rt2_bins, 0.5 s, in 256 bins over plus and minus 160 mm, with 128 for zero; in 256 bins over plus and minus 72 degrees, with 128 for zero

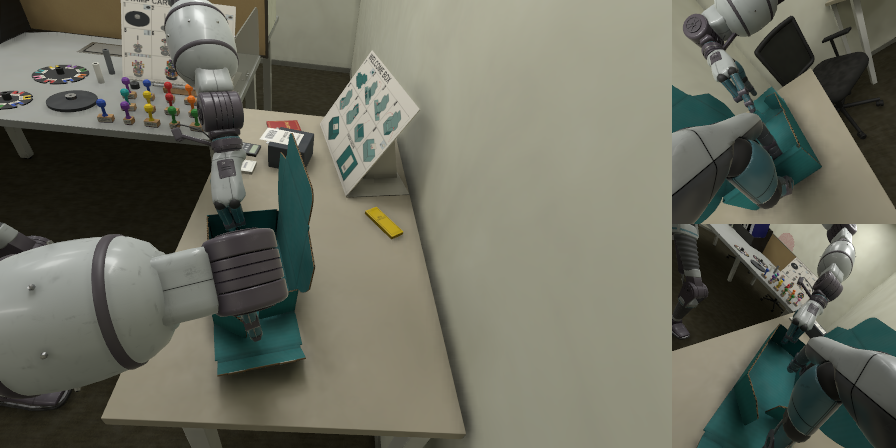R 789 -255 850, 11 9 -99, -23 97 7, 84, tips 21 -14 152, 22 126 154, 8 55 93. L 715 -26 791, 12 -1 -99, -26 97 -4, 1, tips 22 -42 151, 25 -70 152, 9 -57 76. Base. Camera 871 -649 1384, 9 74 -67, 99 -2 11

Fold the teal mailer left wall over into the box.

0 124 129 127 128 128 128 75 128 128 128 128 128 128 128 128 128 129 127 120 128 128 128 255 128 128 128 128 127 128 128 127 128 128 128 128
